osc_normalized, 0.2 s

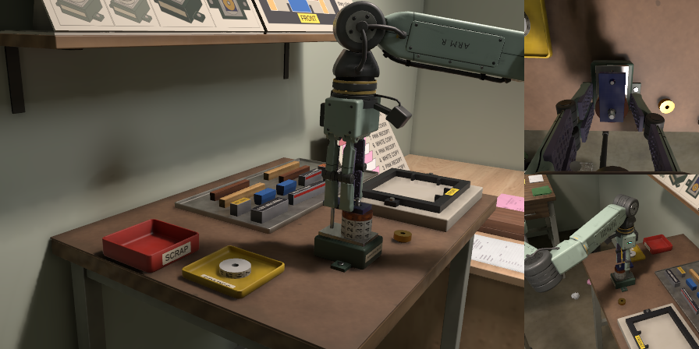R 637 -149 104, 0 0 -100, 7 -100 0, 45. Camera 260 530 348, 60 -75 -27, -78 -63 1

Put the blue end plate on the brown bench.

[-0.002, 0.004, -0.013, 0.000, 0.000, 0.000, 0.24]
